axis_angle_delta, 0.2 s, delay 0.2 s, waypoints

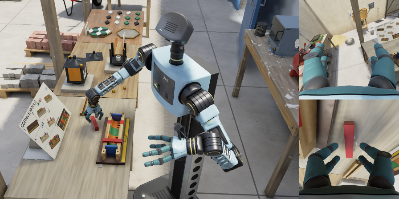R 348 -446 72, -2 -21 -98, 100 -9 0, 49, tips 19 -33 131, 19 32 131, -19 33 131, -19 -32 131. L 387 367 579, 82 -52 -24, -57 -75 -33, 112, tips 19 66 131, 19 -66 131, -19 -66 131, -19 66 131. Base. Camera 748 982 1368, -39 -68 -62, -88 47 3

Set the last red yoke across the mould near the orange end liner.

right position: 0.0 0.0 -0.4; rotation: -0.39 0.31 -0.87 0.4; gripper: 5.0; thumb: 0.0 0.0 0.0; index: 0.0 0.0 0.0; middle: 0.0 0.1 0.0; ring: 0.0 0.0 0.0
left position: 0.0 0.1 0.0; rotation: -0.05 -0.96 0.29 0.1
base: 0.0 0.0 0.0
